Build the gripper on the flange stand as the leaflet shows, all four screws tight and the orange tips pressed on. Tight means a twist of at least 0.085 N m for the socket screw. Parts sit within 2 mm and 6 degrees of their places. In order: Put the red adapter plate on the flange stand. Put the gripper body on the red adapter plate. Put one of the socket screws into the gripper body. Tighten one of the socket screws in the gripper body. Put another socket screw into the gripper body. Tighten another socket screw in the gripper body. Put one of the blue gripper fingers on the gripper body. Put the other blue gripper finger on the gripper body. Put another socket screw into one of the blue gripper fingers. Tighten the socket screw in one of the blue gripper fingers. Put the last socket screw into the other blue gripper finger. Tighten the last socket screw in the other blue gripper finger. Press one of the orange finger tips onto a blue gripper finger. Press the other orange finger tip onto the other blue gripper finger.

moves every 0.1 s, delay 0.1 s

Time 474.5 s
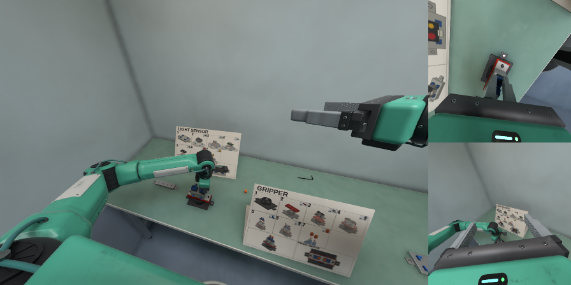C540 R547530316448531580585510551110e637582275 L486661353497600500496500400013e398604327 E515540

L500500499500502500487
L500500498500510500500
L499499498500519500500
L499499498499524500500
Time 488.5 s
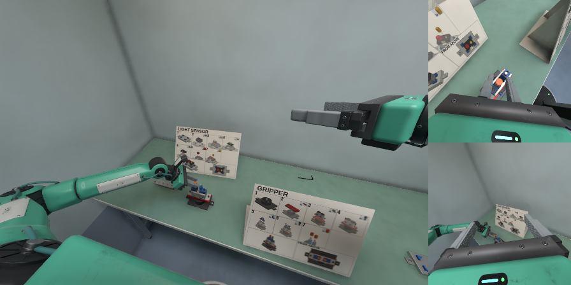C540 R547530316448531580585510551110e637582275 L475651356566574517524501403028e362598298 E515540

L490473498500499500500
L490469505501492499500
L491467513501484498500
L492466517502477498500
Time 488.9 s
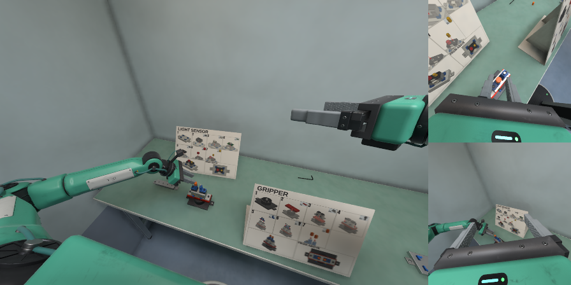C540 R547530316448531580585510551110e637582275 L472641357565573520528501404028e358592296 E515540

L491465518503473498500
L490464518503471497500
L489463519503471497500
L488463519503471497500
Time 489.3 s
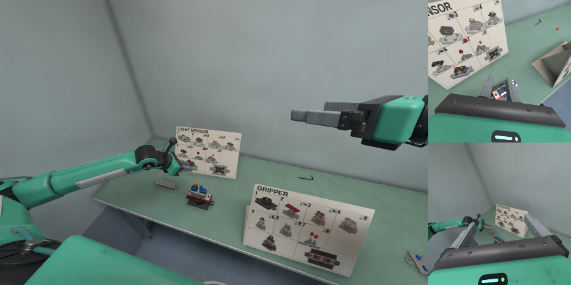C540 R547530316448531580585510551110e637582275 L468627364556570545561502421028e356588295 E515540

L488464518503471497500
L490468515502474497500
L492473512502478497500
L493477510501485498500
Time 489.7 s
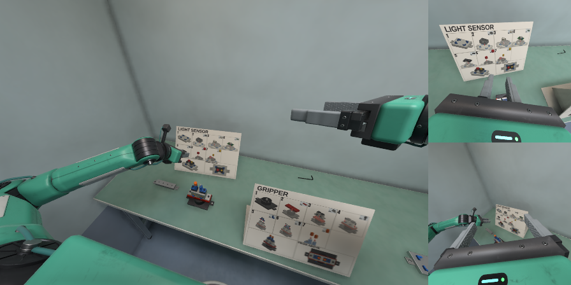C539 R547530316448531580585510551110e637582275 L463612372536566566587501451028e359592298 E515540

L495481507501492500500
L497489503
L499495500500499500500
hold
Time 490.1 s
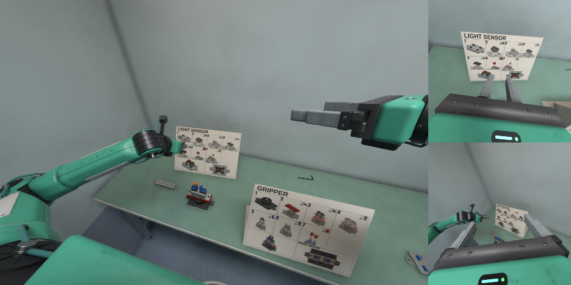C540 R547530316448531580585510551110e637582275 L460605376527564571593500464028e362594302 E515540

hold
B500500501
B495496509
B487488523
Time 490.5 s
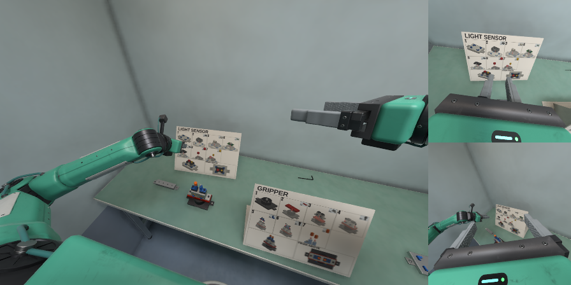C540 R547530316448531580585510551110e637582275 L460604376527565571593500464028e363594302 E515540

B479478540
B472471554
B467465564
B464462569
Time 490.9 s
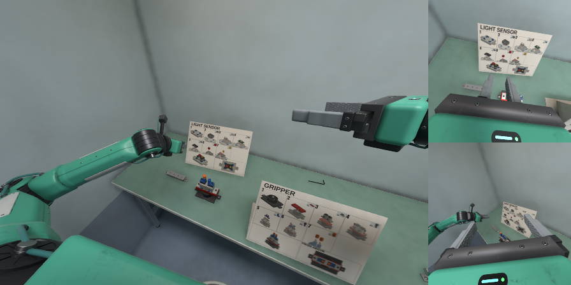C540 R547530315448531580585510551110e638581273 L460604375527565571593500464028e364593307 E515540

B464461571
B466464568
B470468560
B476475547
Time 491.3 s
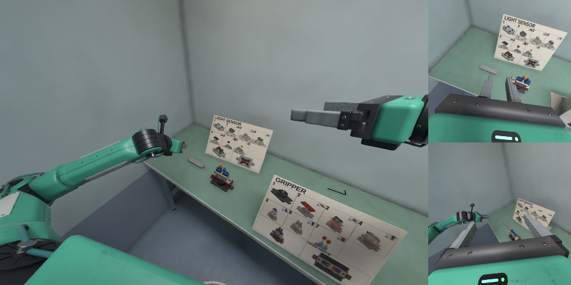C539 R547530316448531580585510551110e637582275 L460604376527565571593500464028e363594308 E515540

B483484532
B492493515
hold
hold
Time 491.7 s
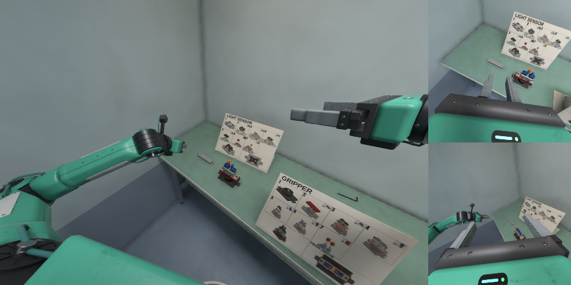C539 R547530317448531580585510551110e637582277 L460604377527564571593500464028e362594304 E515540

hold
hold
hold
hold
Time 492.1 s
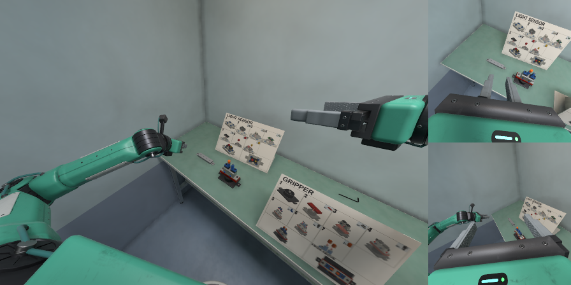C540 R547530316448531580585510551110e637582275 L460604375527565571593500464028e362594302 E515540

hold
hold
hold
hold
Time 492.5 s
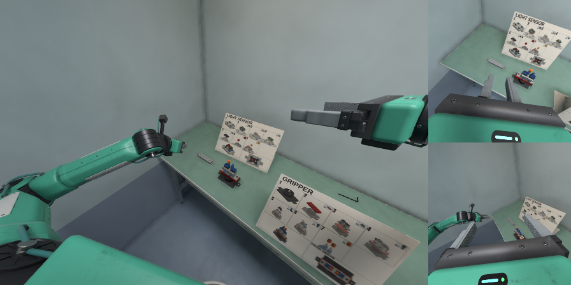C540 R547531316448531580585510551110e637582275 L460605376527565571593500464028e362594302 E515540

E493501
E471506
E438512
E405518
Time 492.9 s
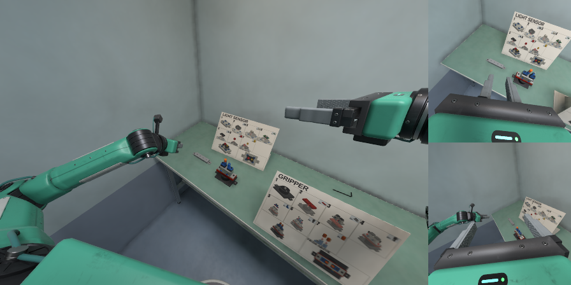C540 R542530319444531577582510556110e634581283 L452604373523565573595500470028e358593294 E512540

E385522
E382522
E399519
E432513
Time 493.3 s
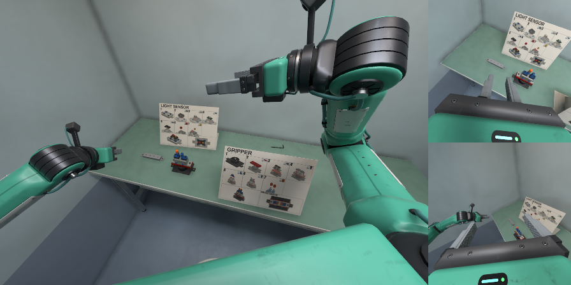C545 R497528330416531544549510587110e596580339 L393602339489565575599500515028e344592227 E486545

hold
hold
hold
hold
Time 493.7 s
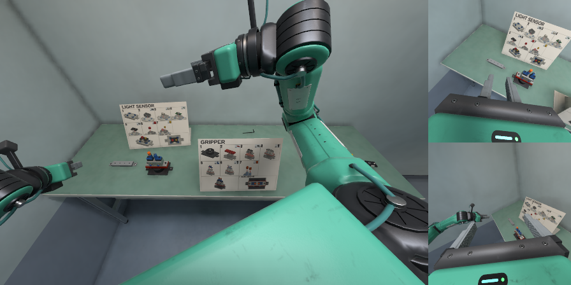C547 R480528329409531529533510594110e576579355 L375602320476565572595500532028e347591201 E476547

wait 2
R512506506500500500460
R523514515500500500460
R536522524499501499460
R545527529499503497460
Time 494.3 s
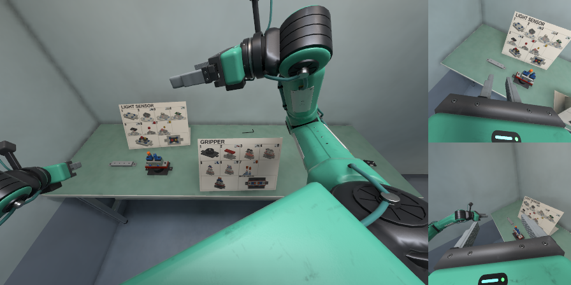C547 R484531332409531528533510594087e583584352 L375602319476565572595500532028e347591200 E476547

R548531532498504496467e558532457
R547531532498504496500e549531454
R546532532498503495500e541529454
R546532532499504495500e532528456
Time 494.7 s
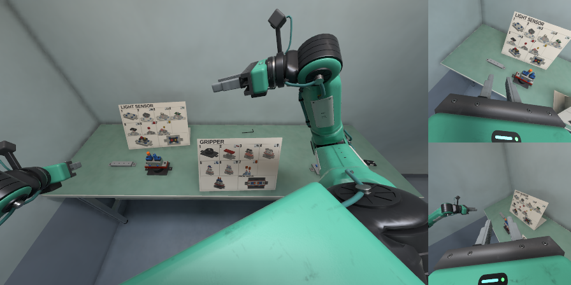C547 R502543345412536532538511592036e606597335 L375602319475565572595500532028e346591200 E476547

R547532533498504495500e522527460
R547532532498504495500e514526464
R547532532498504495500e508523468
R546532532498504495500
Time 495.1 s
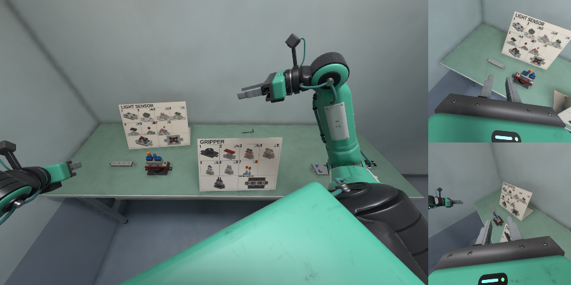C547 R521556359416543535543510590036e616608317 L375602319475565572595500532028e347591200 E476547

R546531532498504495500
R546532532498504495500
R547532532498504495500
R547532532498504495500e502508486
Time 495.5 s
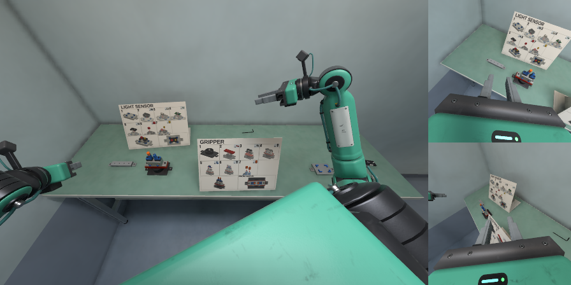C547 R540569373421549538548509587036e619615306 L375602319475565572595500532028e347591200 E476547

R546532532498504495500e501505490
R546533532498504495500e503502493
R546532532498504495500e505499495
R546532531498504495500e505497498
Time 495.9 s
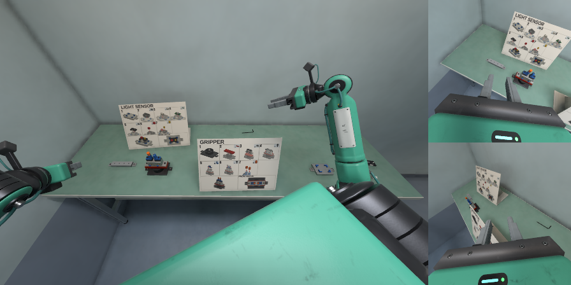C547 R560582387427555540553508585036e620617301 L375602319475565572595500532028e347591200 E476547

R545534531498504495500e504496499
R543537530498505495500e503496500
R539541528498504495500e501498501
R536546526499504495500
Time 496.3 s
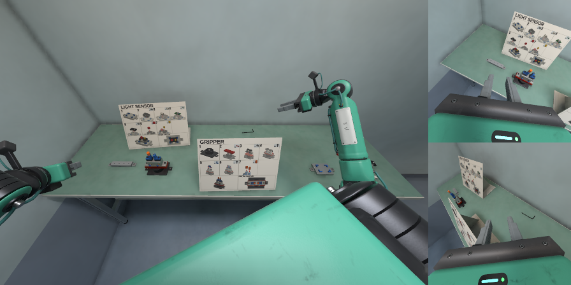C547 R579596400433560543558507581036e622616300 L375602319475565572595500532028e346591200 E476547

R531550523499504495500
R526554520498504495500
R520558516498504495500e492508501
R515561514498504495500e489511501
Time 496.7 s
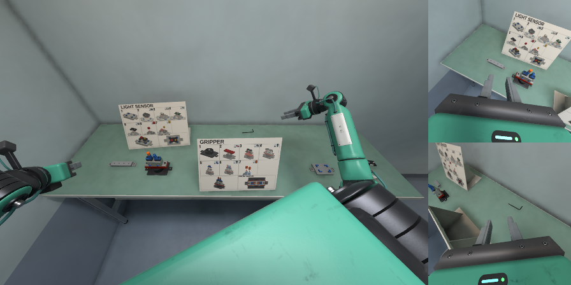C547 R592616411439566545562504578036e622616300 L375602319475565572595500532028e346591200 E476547

R509563510498504495500e487513500
R504563507498504495500e486514499
R500564504499504495500e484516498
R498562503499504495500e484516499
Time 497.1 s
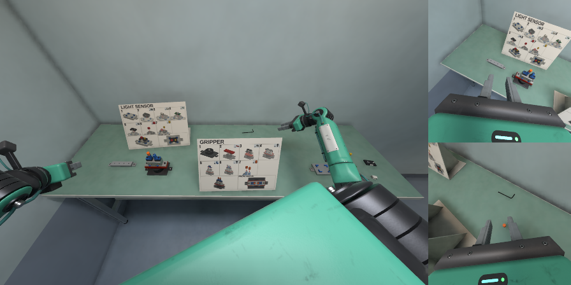C547 R598643416446571546566502575036e618621299 L375602319475565572595500532028e346591200 E476547

R496555501e484514501
R496546500e485512503
R497535500e487508504
R497526500e490506504
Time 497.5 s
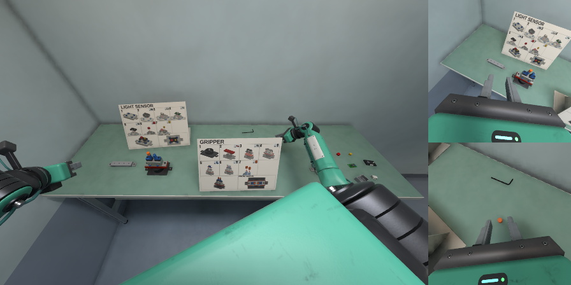C547 R597666418451573547569500573036e611627299 L375602319475565572595500532028e347591200 E476547

R499514499e494503503
hold
R500499499
hold
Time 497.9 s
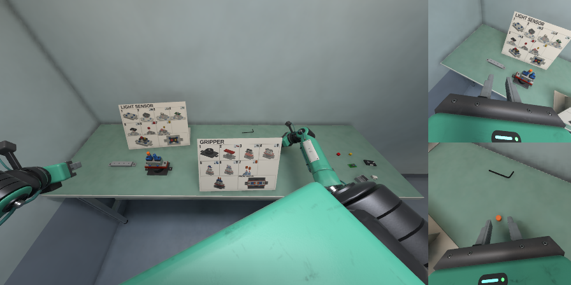C547 R597674418451573547569500572036e609628300 L375602319475565572595500532028e347591200 E476547

hold
hold
R500497498
hold
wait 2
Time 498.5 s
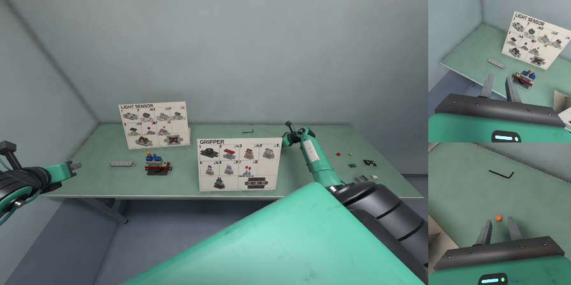C547 R597673418451573547569500572036e609628300 L375602319475565572595500532028e347591200 E476547

R495509501
R490519503500500499500
R487523506
R488519508
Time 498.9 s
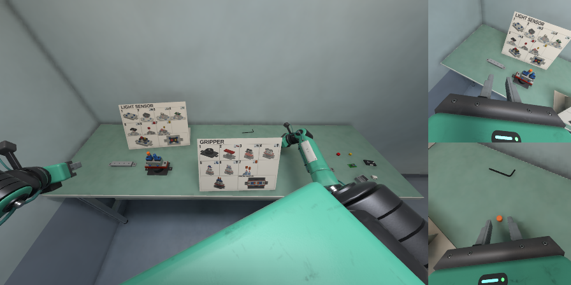C547 R595678419451574547569500572036e607629301 L375602319475565572595500532028e346591200 E476547

R491514507500500500500
R494508504
hold
R500500499
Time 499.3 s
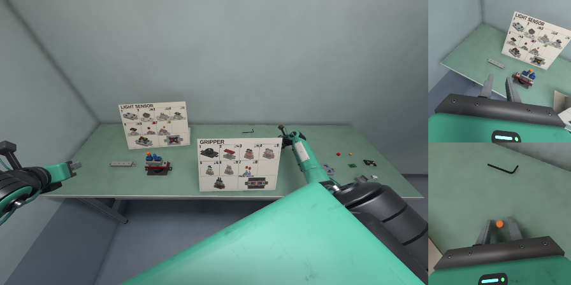C547 R591684422451574547569500572036e603630305 L375602319475565572595500532028e347591200 E476547

hold
hold
R500499499500500500464
hold
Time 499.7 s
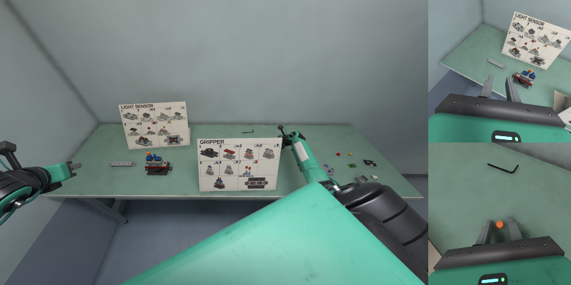C547 R591685422451574547569500572034e603630305 L375602319475565572595500532028e347591200 E476547

R500498499
hold
hold
hold
R500493499
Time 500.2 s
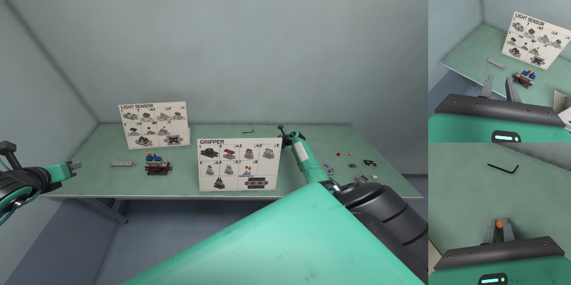C547 R591685422451574546569500572015e603630305 L375602319475565572595500532028e347591200 E476547

R500486499
R500478499e504498499
R500470499e506497498
R500459500e510494498
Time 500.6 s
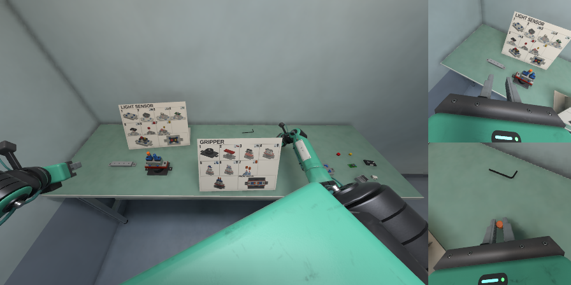C547 R591678422451574547569500572015e604629304 L375602319475565572595500532028e346591200 E476547

R500450500e514490500
R500442499500499500500e516486502
R500437499e516484505
R500435499500498501500e515482508
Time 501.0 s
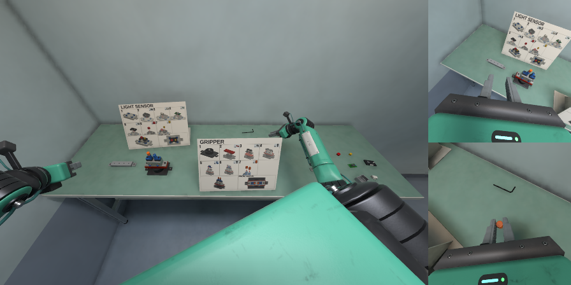C547 R591657422451574546569500573015e610626303 L375602319475565572595500532028e347591200 E476547

R498436499e513481510
R495435497500498500500e512481511
R490437494500498500500e510482511
R482440489500498500500e508485509
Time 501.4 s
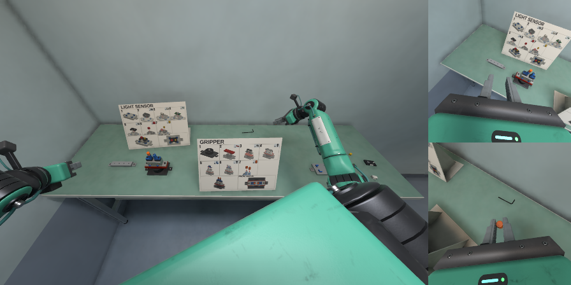C547 R589630421450574545567500574015e616618306 L375602319475565572595500532028e346591200 E476547

R474444485500498500500e505487508
R465452480500498501500e502493506
R457460476500498501500e499497505
R451470472500497501500e496502503
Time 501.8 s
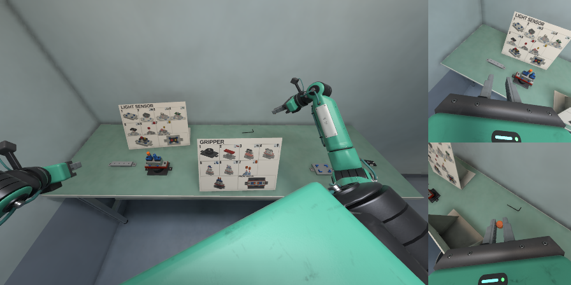C547 R577609414449574544565500576015e619613309 L375602319475565572595500532028e346591200 E476547

R447478470e493504503
R445487469500498500500e491508503
R445492468500498500500e489509504
R444495468500497501500e487510505
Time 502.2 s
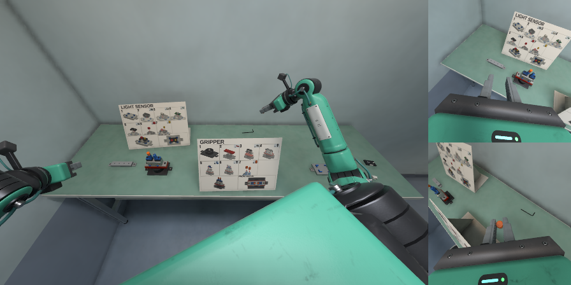C547 R555601402448574543563499578015e617614310 L375602319475565572595500532028e347591200 E476547

R444495468e484509508
R444495469500498500500e481509512
R443496470500498500500e477508515
R442497472500498501500e473508518
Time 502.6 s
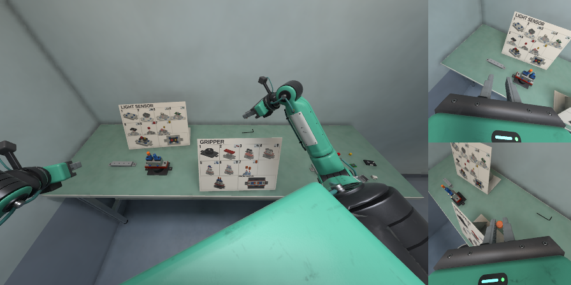C547 R532599389447574541561500579015e611618313 L375602319475565572595500532028e347591200 E476547

R441497474500498501500e467508520
R440497477500497500500e461508523
R440498480e456507523
R439499482500498500500e452508522
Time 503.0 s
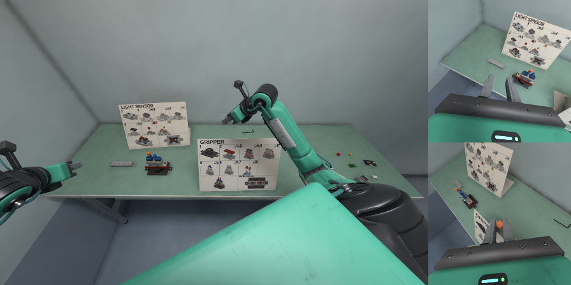C547 R507599379446574539559500581015e598621321 L375602319475565572595500532028e347591200 E476547

R439499484501498501500e449506520
R438500488501498501500e447505518
R438500491500498500500e446502516
R437501493500498500500e445499513
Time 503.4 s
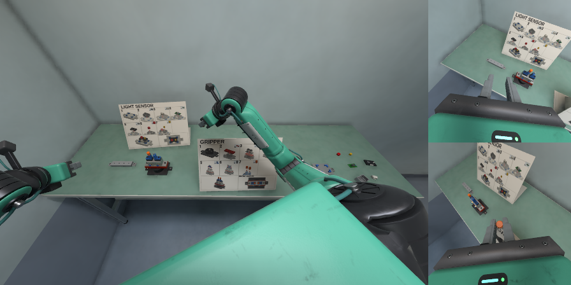C547 R481599374444574538557500582015e577624329 L375602319475565572595500532028e347591200 E476547

R438502495500498501500e447498510
R438503497500498501500e448497507
R439504499501498500500e449495505
R439507500501498500500e451494502
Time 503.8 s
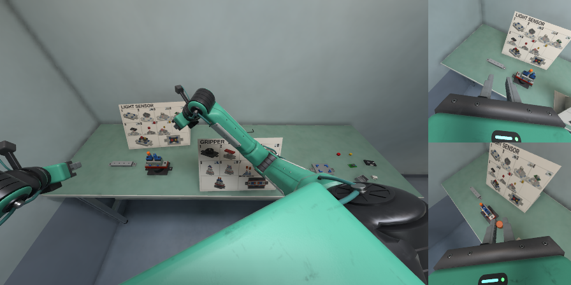C547 R454601372444574536554500584015e555623334 L375602319475565572595500532028e347591200 E476547

R440512500500498501500
R443519500500498501500
R447527500
R455538499501499501500e479499495
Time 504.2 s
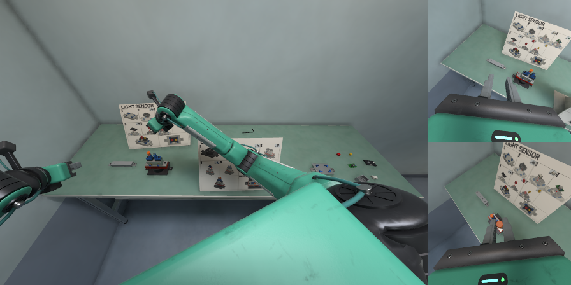C547 R429607372443574535552500585015e536620334 L375602319475565572595500532028e347591200 E476547

R465547499500498501500e490501495
R478550500
R489549501
R497546500
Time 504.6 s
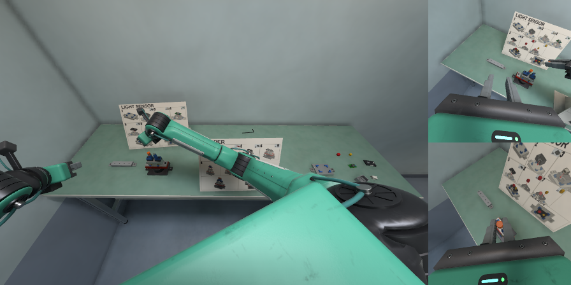C547 R414626372442574534550500586015e529621331 L376602319475565572595500532028e348591200 E476547

R501539500
R503528500
R503518500
R502508500
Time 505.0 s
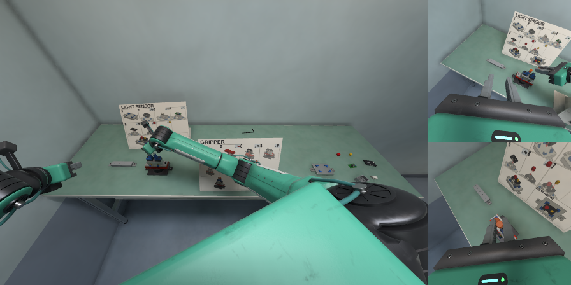C547 R414641372442574534550500586015e531626327 L376602319475565572595500532028e347591200 E476547

hold
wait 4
R503499499
hold
hold
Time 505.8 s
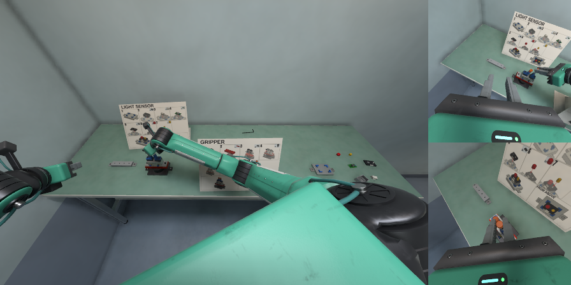C547 R414642372442574534550500586015e532627326 L375602319475565572595500532028e347591200 E476547

hold
R502500500
R502502500501501501500
R503504499501502501500
R504505499500502501500
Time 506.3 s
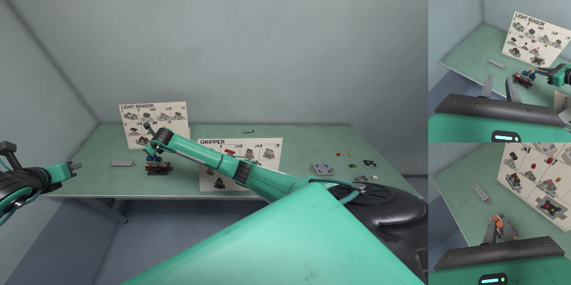C547 R414643373442573534551500586015e532627326 L375602319475565572595500532028e347591200 E476547

R503505499
R502505499
R501504499
R501504500
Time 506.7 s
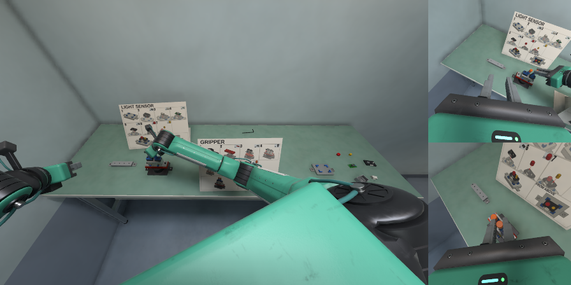C547 R415646372442573535552501585015e533629325 L375602319475565572595500532028e347591200 E476547

R501504500
R501504499
R501505499
R501506499
